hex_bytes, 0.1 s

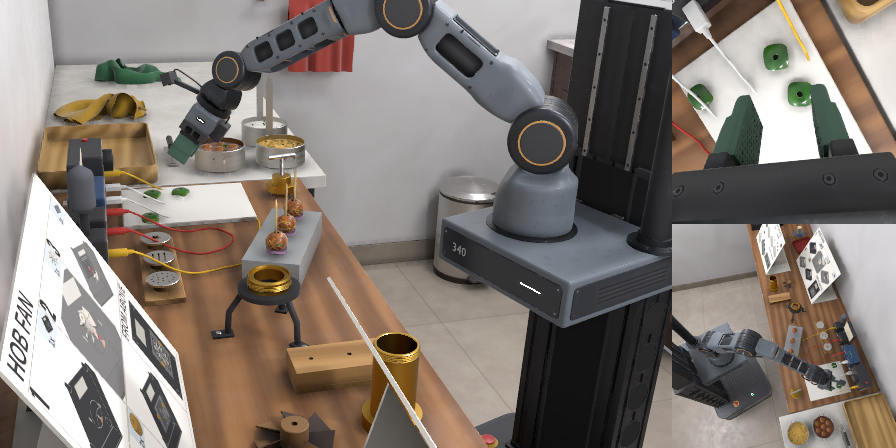R -278 472 1485, -56 83 3, 11 4 99, 44. Base. Camera 576, 1 38 92, 100 -3 0

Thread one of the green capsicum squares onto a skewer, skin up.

80782A8837E07CD80C881800800800
